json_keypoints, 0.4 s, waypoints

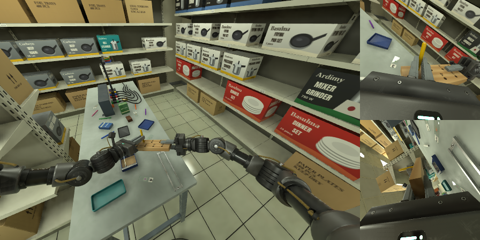R 562 95 968, 13 98 -15, -29 -11 -95, 20. L 589 219 992, 83 -52 -19, -47 -84 25, 9. Base. Camera 136 1 1485, 78 1 -63, 1 -100 0
{"right": {"points": [546.8, -22.3, 986.0, 567.7, 97.6, 986.6, 556.2, 93.1, 948.7]}, "left": {"points": [489.2, 281.5, 1015.0, 582.2, 206.8, 995.7, 595.7, 230.9, 988.4]}, "base": [0.0, 0.0, 0.000]}

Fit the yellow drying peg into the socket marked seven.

{"right": {"points": [546.8, -23.1, 986.2, 564.9, 95.6, 977.0, 559.1, 93.3, 958.0]}, "left": {"points": [489.1, 281.6, 1015.6, 577.5, 198.5, 999.0, 600.4, 239.5, 986.7]}}
